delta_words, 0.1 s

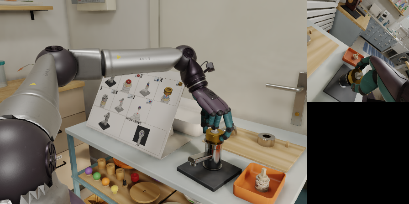R 177 335 694, 0 100 2, 70 1 -71, 43, tips 13 17 124, 24 75 125, 6 75 125, -10 42 56, -22 42 51. Base. Camera 462, 0 32 95, 100 1 0

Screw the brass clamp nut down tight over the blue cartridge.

R left 2 down 1 tipnear 1 cw 31 close 14t504517497i498491498m499490498r500500501l501499501 B500500500
